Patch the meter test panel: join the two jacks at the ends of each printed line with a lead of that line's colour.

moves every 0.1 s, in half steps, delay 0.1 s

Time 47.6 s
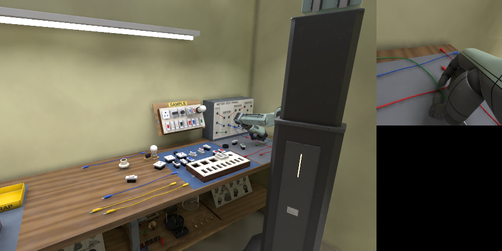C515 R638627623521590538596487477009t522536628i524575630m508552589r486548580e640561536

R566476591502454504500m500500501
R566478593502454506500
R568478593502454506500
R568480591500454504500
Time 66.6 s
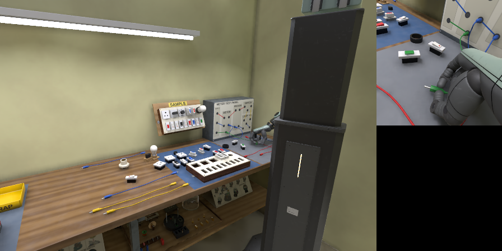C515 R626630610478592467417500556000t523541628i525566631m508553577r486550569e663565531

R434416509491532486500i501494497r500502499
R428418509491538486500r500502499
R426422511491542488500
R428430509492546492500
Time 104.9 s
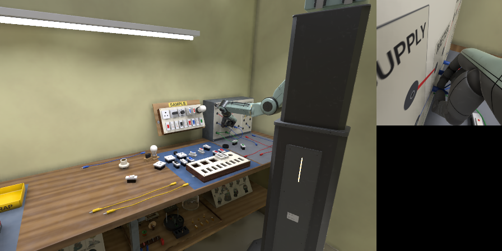C515 R575609644477590538585500552000t520543628i524567632m508554576r486551568e620548539

R498500502t499499500i499500500
R500500500t499499500i498500500
R502502498t500499500i499501500
R504500494i500500499
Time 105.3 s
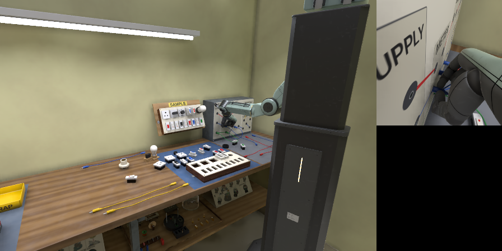C515 R575609644476589539585500553000t520542628i524568633m508554576r486551568e620549538

R513486479t500496500i500503499
R523472469500496500500t501492500i499509498m500499504r500499504
R534468464500488500500m500500507r500499506
R542470464498480500500t501497500i499505499m500500507r500499506
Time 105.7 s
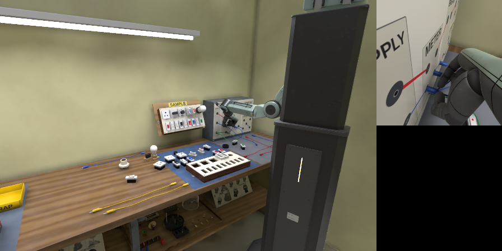C515 R577606640476589538584500554006t521538628i524572631m508553577r486551569e624553533

R546474464498474500500t501501500m500500507r500499506
R547484470498466500500t501502500i500499500m500499506r500499505
R549498482498454500500m500500505r500499504
R550506490498448500500r500499503
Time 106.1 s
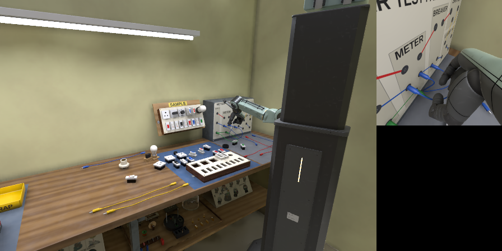C515 R587601632469590531572501569010t522536628i523577630m508552587r486549577e637561522

R546510494498450502500
R540510496498454502500
R536512498498454500500
R536514500498454498500
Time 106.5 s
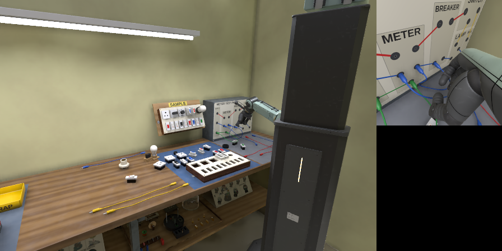C515 R596602629459590516541503591009t522536628i523576631m508553589r487548580e648565515

R536514502500452498500
R536514500498452500500
R534514501498454500500
R534512501498454498500
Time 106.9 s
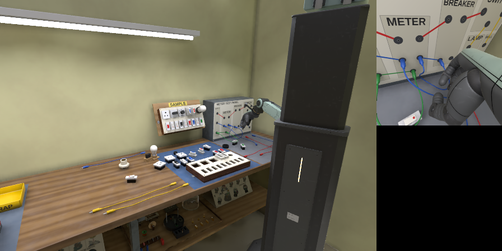C515 R604606628457590499506504600009t522536628i523576631m508553589r487548580e653565516

R534514501498450498500
R536516500498446498500
R540516500500444498500
R542516500500442498500
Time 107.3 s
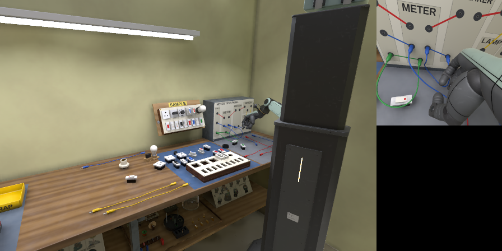C515 R612609628462591482469505595009t522536628i523576631m508553589r487548580e656563525

R544518498498438496500
R544520498498436496500
R542520498500436496500
R538524496500440496500
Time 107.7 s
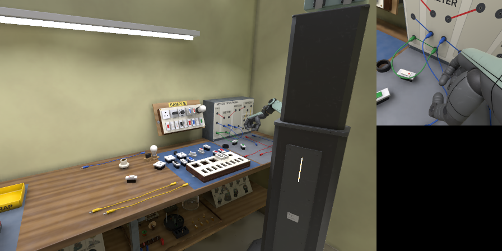C515 R622613627475591467430507571009t522536628i523576631m508553589r487548580e660556541

R536526492500444496500
R530534489502454498500
R521546487502464498500
R513538487500476498500
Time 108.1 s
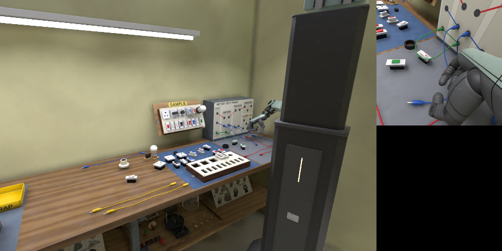C515 R630619625492592460407508536009t522536628i523576631m508553589r487548580e662545557

R506516494500488498500
hold
hold
R498502496500504502500t500499500i500501500
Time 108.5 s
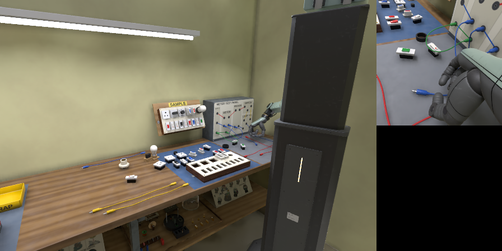C515 R632624623498592460404509525009t522536628i523576631m508553589r487548580e662541563

R495512482502512510500
R494526464503518518500
R494542460503518516500
R495550470502512510500
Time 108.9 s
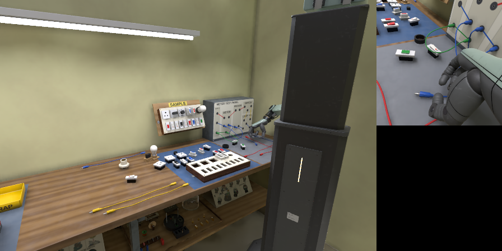C515 R631627619488592461406502533010t522536628i523577631m508553589r487548580e663547555

R495546482500506506500
R496534494
R498518500
hold
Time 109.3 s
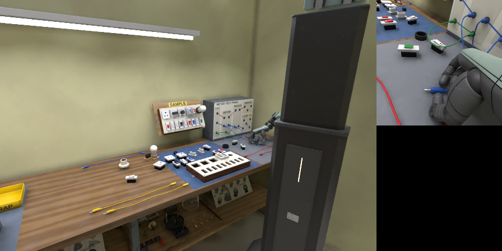C515 R629637615481591463408497538010t522536628i523577631m508553589r487548580e664549552

R500502496
Rt499501501i500498500
Rt499504501i500495500
hold
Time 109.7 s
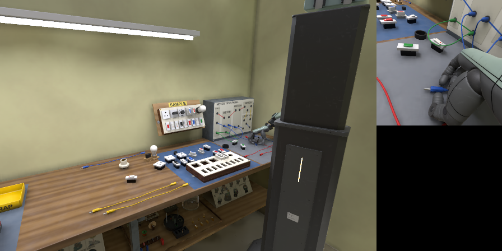C515 R629637615481591463408497538010t523536628i523577631m508553589r487548580e664549553

Ri500495500
Ri500495500
Ri501495500
Rt500502500i501495500
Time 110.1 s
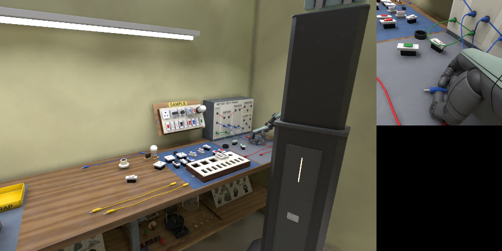C515 R630637615481591463408497538003t523539628i524571631m508553589r487548580e664549553

Rt499500500i500499499
Rt500503498i501497497m500499498r500500498
Rt500506497i501495496m500500496r500500496
Rm500500496
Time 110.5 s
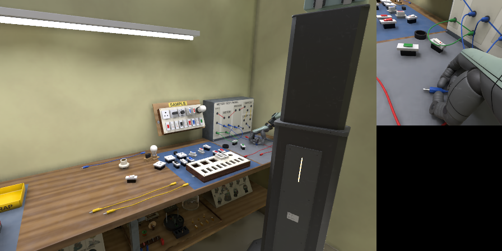C515 R629637615481591463408497538002t523539628i525568630m508553589r487548579e664549553

Rt500507498i500495499m500500496r500500496
Rm500500496r500500497
Ri501494498m500500496r500500497
Rt500507498m500500496r500501497
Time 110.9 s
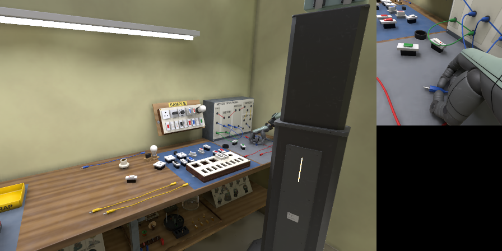C515 R629637615481591463408497538000t523541628i525566630m508553582r487548574e664549553

R498500498t500507497m500500496r500501497
R496486498500506498500
R494470496498512496500m500501497r500501497
R494460496498514496500
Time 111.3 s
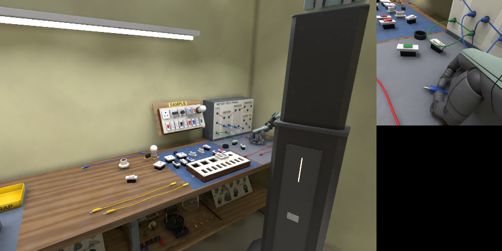C515 R629636615481591463408497540000t523541628i525566630m508553578r487549571e664550550

R490456494498518496500m500501498r500501498
R486454495496526494500r500502499
R482452493496530492500t501507497
R482452493496530492500
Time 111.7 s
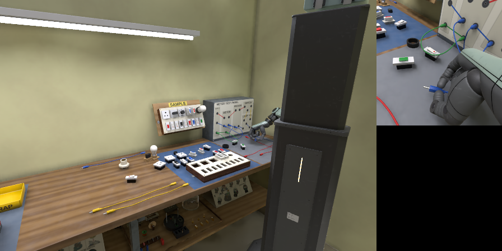C515 R626625614479591465417503556000t523541628i525566630m508554576r486552568e661559535

R478446491494536492500
R472440491490544492500
R466440491488548493500
R462440492488550493500
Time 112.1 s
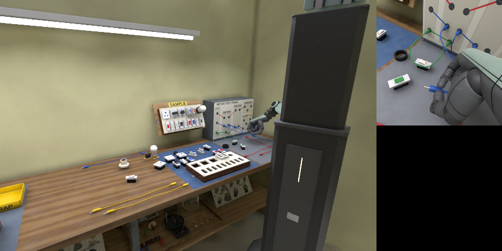C515 R621614613476591466434510575000t523541628i525566630m508554576r486552568e659562526

R458442492488550493500
R454446494486552493500
R450452496484552495500
R446456498484554497500
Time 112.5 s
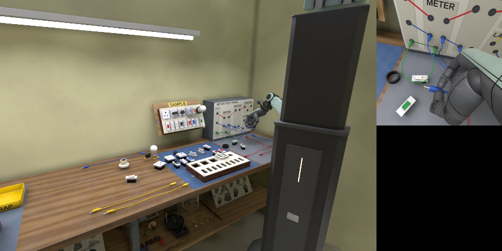C515 R611600611467589469473523594000t523541628i525566630m508554576r486552568e655565519

R440460501484554499500
R436468503484554501500
R432474505482556503500
R428484507482556505500
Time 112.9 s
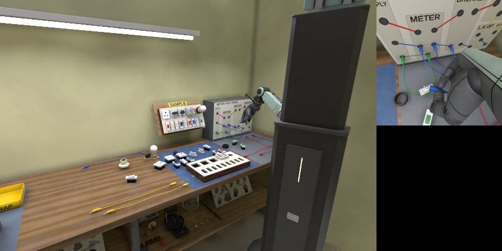C515 R599592611457587474508533594000t523541628i525566630m508554576r486552568e650564520

R426492511482558505500
R427502513484560507500
R429512517484560509500
R431524521486560511500
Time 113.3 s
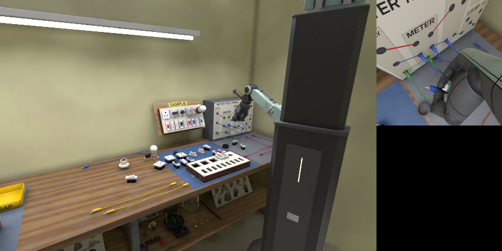C515 R582590614444582485545545577000t523541628i525566630m508554576r486552568e642561526

R433538531489558513500
R442544537490546510500
R458538538494528506500
R475526529498512504500
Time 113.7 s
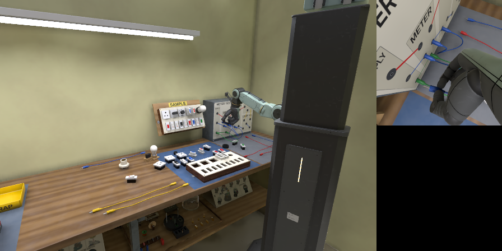C515 R567598622435576502567556549000t523541628i525566630m508554576r486552568e633556532

R493510514500504502500
R502500504
Rt501506497i501495498
Rt500504498i500497499
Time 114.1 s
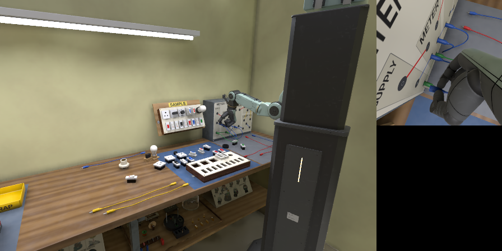C515 R564601626434575505569558544000t523541628i525566630m508554576r486552568e630554535

R500500500t500503499i500498500m500500501r500499500
Rm500499502r500499501
R500500502
Rt500504499i500496499m500500502r500499502
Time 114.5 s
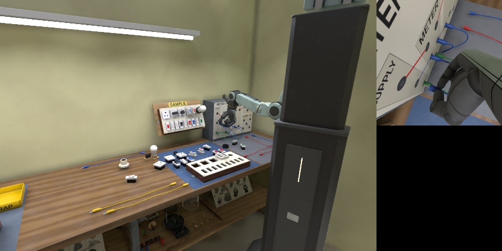C515 R564601626434575505569557544000t523542628i525567631m508554577r486551568e630554535

hold
hold
hold
R498500504500498500500
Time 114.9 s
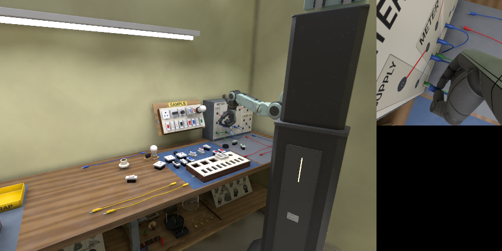C515 R564601626434575505569557544000t523542629i524566632m508554578r487550570e630554535

R494498506
R492498508500498498500
R492500508500498498500
R494500508500498500500
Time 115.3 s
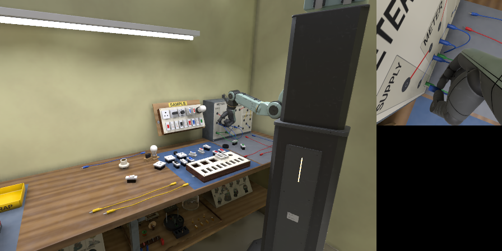C515 R563601628435576504569557545000t523542629i524566632m508554578r487550570e629552537

R496500506
R496500506
R496498506
R496498504
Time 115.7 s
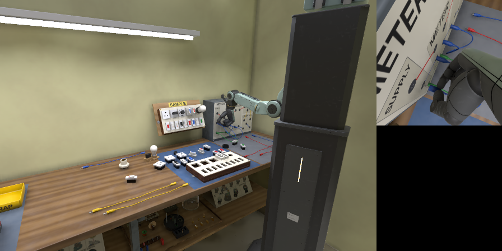C515 R562601629435576503568557546000t523542629i524566632m508554578r487550570e628552539

hold
hold
hold
R500500502504504504500t501504498i501496498
